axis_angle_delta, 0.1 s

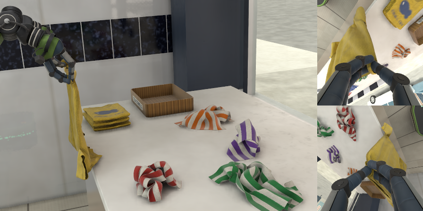R 432 -189 352, 44 10 -89, -82 45 -35, 0, tips 0 -5 146, 12 3 147, -12 6 147. L 430 73 351, 47 -13 -88, 73 62 30, 0, tips 0 6 145, 12 -1 147, -12 -6 147. Base. Camera 346 -1485 644, 27 91 -30, 95 -30 -5

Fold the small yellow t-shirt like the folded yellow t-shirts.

right position: 0.0 0.0 0.0; thumb: 0.0 2.7 -1.7; index: 0.0 -2.1 -1.2; middle: 0.0 -2.0 -1.1
left position: 0.0 0.0 0.0; thumb: 0.0 -2.6 -1.5; index: 0.0 1.8 -1.0; middle: 0.0 2.1 -1.1
base: 0.0 0.0 0.0
